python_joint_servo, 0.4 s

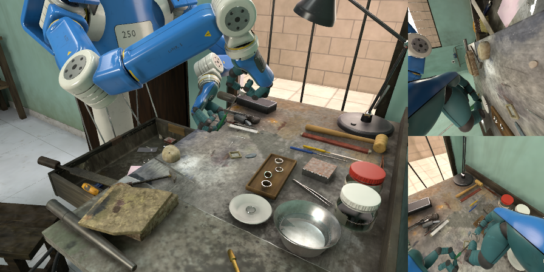R joints 62 34 -28 77 79 -100 29, 594 -76 967, -57 22 -79, 78 45 -44, 9, tips 18 28 107, 18 59 108, 6 45 65. L joints 42 34 -59 118 20 -47 -29, 528 -78 849, 82 -13 -56, 15 99 0, 0, tips 18 -36 107, 19 -53 107, 6 -45 64. Torso joints 532. Base. Camera 924 -627 1208, -55 68 -49, 78 63 -1
right.servo_j([1.085, 0.587, -0.485, 1.342, 1.377, -1.737, 0.501])
right.gripper.move(0.009)
right.move_thumb(0.018, 0.028, 0.107)
right.move_index(0.018, 0.059, 0.108)
right.move_middle(0.006, 0.045, 0.065)
left.servo_j([0.738, 0.601, -1.027, 2.060, 0.349, -0.812, -0.501])
left.gripper.move(0.000)
left.move_thumb(0.018, -0.036, 0.107)
left.move_index(0.019, -0.053, 0.107)
left.move_middle(0.006, -0.045, 0.064)
torso.move(0.532)
base.move(0.000, 0.000, 0.000)

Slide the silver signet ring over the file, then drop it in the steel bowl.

right.servo_j([1.179, 0.608, -0.491, 1.235, 1.291, -1.685, 0.468])
right.gripper.move(0.000)
right.move_thumb(0.017, 0.030, 0.105)
right.move_index(0.019, 0.054, 0.106)
right.move_middle(0.006, 0.045, 0.064)
left.servo_j([0.752, 0.612, -1.041, 2.079, 0.378, -0.823, -0.514])
left.move_thumb(0.018, -0.040, 0.105)
left.move_index(0.019, -0.050, 0.105)
